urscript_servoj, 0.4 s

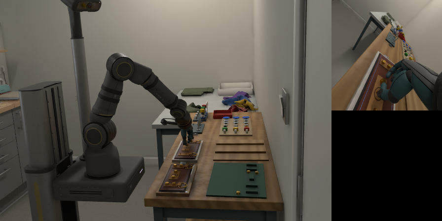R joints 4 16 40 124 43 21 -80, 351 288 27, 0 0 -100, 26 97 0, 9, tips 14 24 91, 14 54 92, 5 37 62. Torso joints 526. Base. Camera 585 -1309 546, -19 96 -22, 98 19 -6
servoj([0.0758, 0.2772, 0.7009, 2.1567, 0.7494, 0.3680, -1.4039])
rq_move(226)
set_thumb([0.014, 0.024, 0.091])
set_index([0.014, 0.054, 0.092])
set_middle([0.005, 0.037, 0.062])
set_torso([0.526])
set_base([0.000, 0.000, 0.0000])

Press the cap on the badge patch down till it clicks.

servoj([0.0742, 0.2583, 0.6995, 2.1557, 0.7463, 0.3842, -1.3901])
rq_move(230)
set_thumb([0.015, 0.025, 0.091])
set_index([0.014, 0.052, 0.092])
set_middle([0.005, 0.037, 0.061])
set_base([0.000, 0.000, -0.0001])
